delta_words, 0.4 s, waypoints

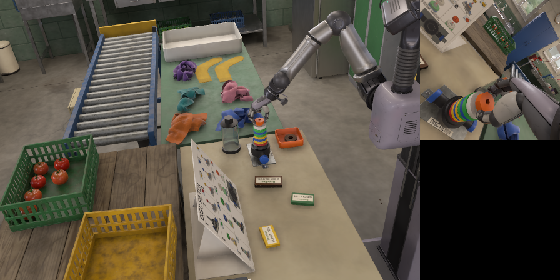R 116 918 1464, 1 100 1, -100 1 1, 32, tips 12 17 104, 20 62 106, 5 61 105, -8 36 48. Base. Camera 1093, -6 56 83, 99 10 0

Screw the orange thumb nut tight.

R up 1 near 1 cw 45 tipleft 1 close 14t504504499i499497500m500498500r500500501 B500500500
